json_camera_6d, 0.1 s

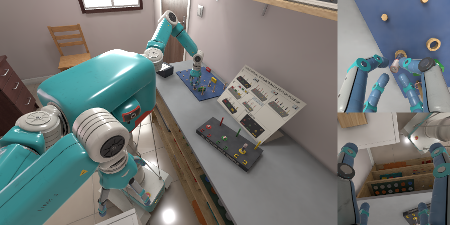R -114 188 408, -2 72 70, 53 -58 61, 126, tips 0 -73 123, 72 0 123, 0 72 123, -72 0 123. L 195 -223 1207, -2 71 70, 71 -48 51, 25, tips 0 19 123, 19 0 123, 0 -19 123, -20 0 123. Base. Camera 745, 2 -72 -70
{"right": {"position": [-0.114, 0.188, 0.408], "rotation": [-0.845, -0.383, 0.372, 0.534, -0.584, 0.611], "gripper": 0.126, "thumb": [0.000, -0.073, 0.123], "index": [0.072, 0.000, 0.123], "middle": [0.000, 0.072, 0.123], "ring": [-0.072, 0.000, 0.123]}, "left": {"position": [0.195, -0.223, 1.207], "rotation": [-0.703, -0.510, 0.496, 0.711, -0.482, 0.512], "gripper": 0.025, "thumb": [0.000, 0.019, 0.123], "index": [0.019, 0.000, 0.123], "middle": [0.000, -0.019, 0.123], "ring": [-0.020, 0.000, 0.123]}, "base": [0.000, 0.000, 0.000]}

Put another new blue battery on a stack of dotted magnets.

{"right": {"position": [-0.115, 0.188, 0.408], "rotation": [-0.845, -0.384, 0.371, 0.534, -0.584, 0.611], "gripper": 0.126, "thumb": [0.000, -0.073, 0.123], "index": [0.072, 0.000, 0.123], "middle": [0.000, 0.072, 0.123], "ring": [-0.072, 0.000, 0.123]}, "left": {"position": [0.198, -0.216, 1.214], "rotation": [-0.703, -0.509, 0.497, 0.711, -0.484, 0.511], "gripper": 0.025, "thumb": [0.000, 0.020, 0.123], "index": [0.019, 0.000, 0.123], "middle": [0.000, -0.019, 0.123], "ring": [-0.019, 0.000, 0.123]}, "base": [0.000, 0.000, 0.000]}
